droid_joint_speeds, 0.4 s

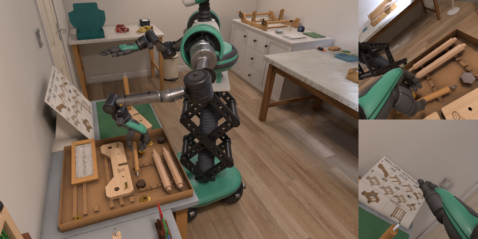R joints 54 19 -60 124 8 -83 51, 462 81 279, 44 19 -88, 81 35 47, 29, tips 56 104 74, 27 143 97, 5 153 102, -18 145 98, -39 121 88. L joints -31 81 22 96 91 -103 -151, 279 521 88, 13 13 -98, 90 41 17, 27, tips 15 -26 124, 21 -68 125, 4 -68 126, -12 -69 121, -28 -71 109. Torso joints 296. Base. Camera 23 1311 750, 8 -84 -54, -100 -10 0

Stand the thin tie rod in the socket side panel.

[0.01, 0.00, 0.01, -0.01, 0.01, 0.00, -0.01, 0.70, 0.000, 0.000, 0.000, 0.000, 0.000, 0.000, 0.000, 0.000, 0.000, 0.000, 0.000, 0.000, 0.000, 0.000, 0.000, -0.09, 0.60, -0.43, -0.17, 0.56, 0.39, -0.17, 0.78, 0.002, -0.016, -0.002, 0.000, 0.008, -0.003, 0.000, 0.003, -0.001, 0.000, 0.005, 0.000, 0.000, 0.005, 0.000, -0.003, 0.000, 0.000, 0.000]
